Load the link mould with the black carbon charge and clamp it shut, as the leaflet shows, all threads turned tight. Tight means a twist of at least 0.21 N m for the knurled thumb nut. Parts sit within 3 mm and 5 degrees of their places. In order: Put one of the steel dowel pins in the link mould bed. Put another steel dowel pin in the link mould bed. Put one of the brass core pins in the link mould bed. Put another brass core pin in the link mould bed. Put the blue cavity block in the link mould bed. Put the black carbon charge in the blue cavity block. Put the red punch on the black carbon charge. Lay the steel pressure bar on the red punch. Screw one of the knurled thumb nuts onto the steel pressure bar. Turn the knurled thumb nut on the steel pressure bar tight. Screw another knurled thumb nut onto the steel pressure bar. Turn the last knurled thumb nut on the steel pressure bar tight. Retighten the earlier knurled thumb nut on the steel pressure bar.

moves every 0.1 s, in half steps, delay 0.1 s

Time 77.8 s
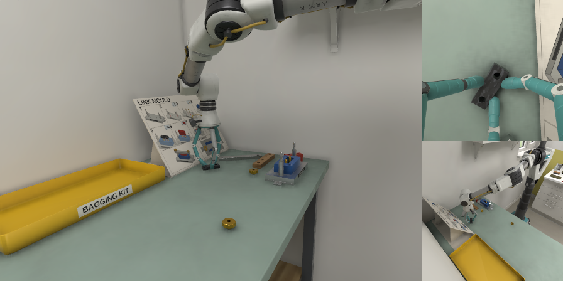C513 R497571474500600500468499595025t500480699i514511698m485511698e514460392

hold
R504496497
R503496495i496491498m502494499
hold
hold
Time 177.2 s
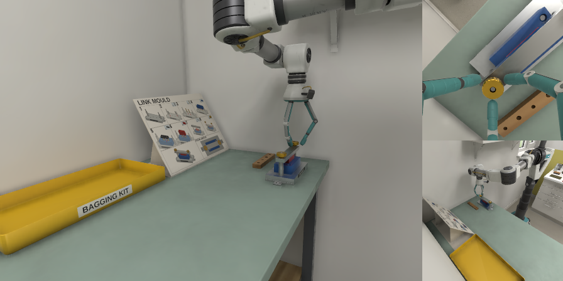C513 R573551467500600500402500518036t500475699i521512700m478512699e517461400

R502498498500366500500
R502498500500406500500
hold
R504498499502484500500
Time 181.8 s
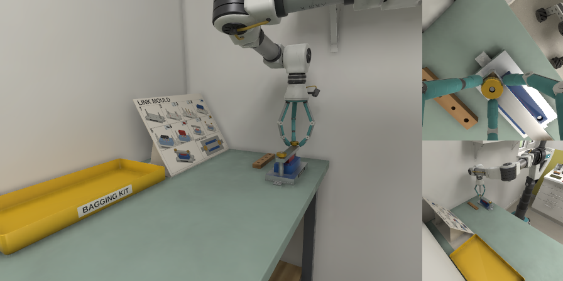C513 R573551467500600500480500402034t500476699i520512700m480512699e517456401

R502498500500378500500t500500501
R502498500500364500500e500510500
R502498498500360500500
R502496498500360502500
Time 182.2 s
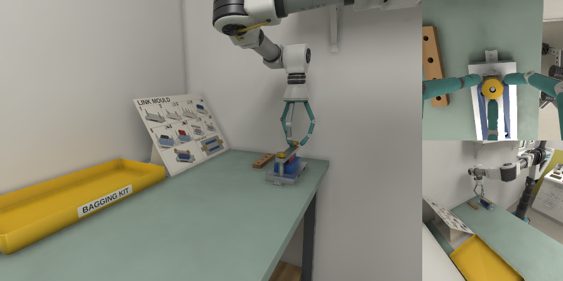C513 R573551467500600499549500413036t500475700i522512700m479513699e517456401

R504496499500360502500
R504498499500360502500
R504498499502360500500
R502498498502360500500
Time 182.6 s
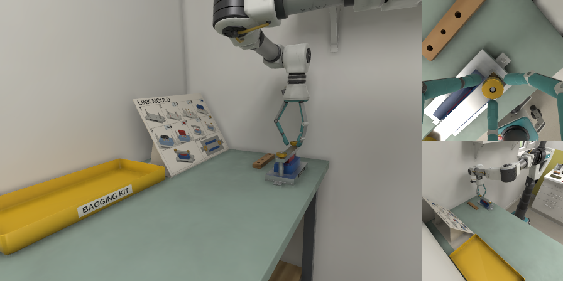C513 R573551467500600499598500479036t500476700i522512700m479513699e517457401

R502498498500360500500e500514498
R502498498500360500500
R502498500500360500500
R502498500500360502500
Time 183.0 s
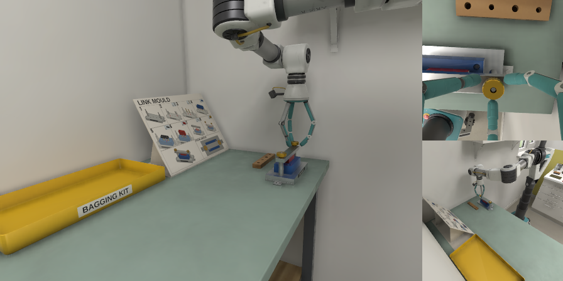C513 R573551467500600500581500559036t500476700i522512700m479513699e517459400

R504496499500360502500
R504498499500360500500
R502498500500360500500
R502498498500360500500
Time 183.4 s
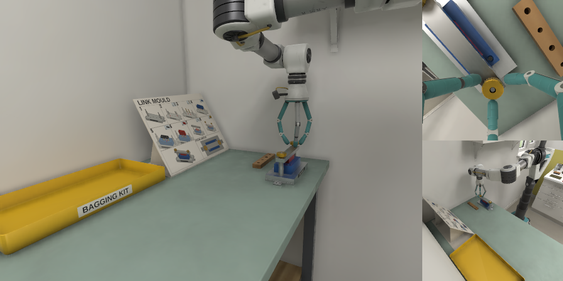C513 R573551467500600500509500600036t500476700i522512700m479513699e517459400

R502498498500360500500
R502498498500360500500
R502498500500358500500
R502496500500358500500
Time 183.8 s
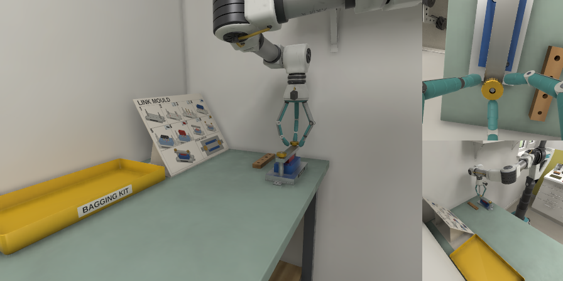C513 R573551467500600500432500573036t500476700i522512700m479513699e517460400

R504496499500360500500
R504498497500360500500
R502498498500360500500e500512498
R502498498500368500500
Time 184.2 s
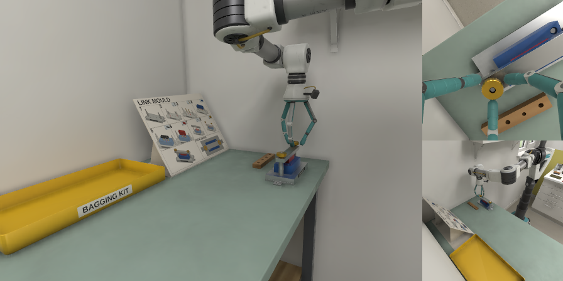C513 R573551467500600500400500497036t500476700i522512700m479513699e517461400

R502498500500406500500
hold
hold
hold
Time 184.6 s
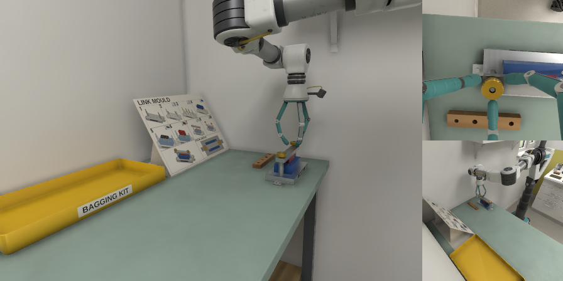C513 R573551467500600500415500448036t500476700i522512700m479513699e517462399

hold
Rt500503500i497499500m502499500
R502496498500502502500t500503499i497499499m502498499
R502496498500504502500t500508498i491495498m509495498
R502496498500512502500t500502500i498499500m502498500
R502498500500548500500t500505499i495497499m505497499
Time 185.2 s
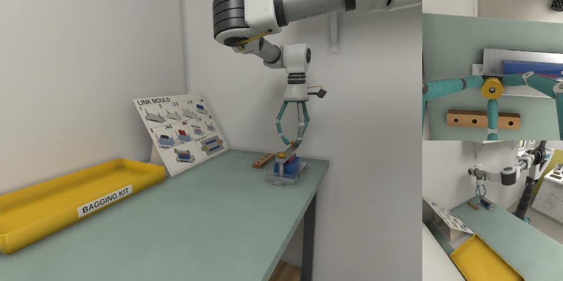C513 R573551467500600500414500449029t500479699i518511699m482510698e517462399

R502498500500588500500t500510497i489493496m511494496
R502498500500620500500t500515495i483490493m517490493
R502498498500634500500m515490495
R504498497500638500500t500513496i483492494m513490495
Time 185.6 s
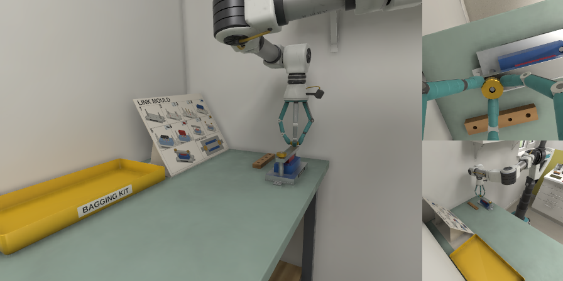C513 R573551467499600500401499489024t500481698i517508698m485510698e517461400

R502498498500640500500i483493494
R502498498500640500500
R502496498498640500500e503502506
R502496498498640502500
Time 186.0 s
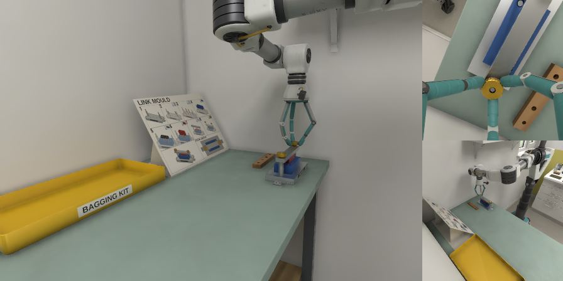C513 R573551467500600500425500566024t500481698i516509698m484510698e517460400

R502498498500642502500
R502498498500642500500
R502496498500640500500
R502496498498640500500m514489494
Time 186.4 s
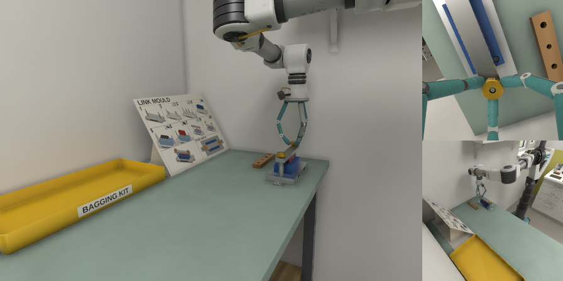C513 R573551467500600500511500599024t500482698i516510698m484510698e517459400

R502498498500640500500
R502498498500640500500
R502496498500640500500
R502496498500640502500
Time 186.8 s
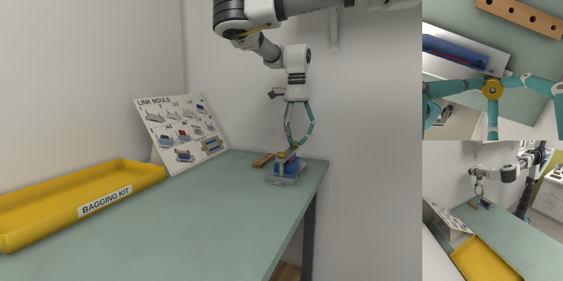C513 R573551467500600500581500558024t500482698i516510698m484510698e517458400

R502498498500642502500
R502498498500642500500
R502498498498640500500
R502496498498640500500
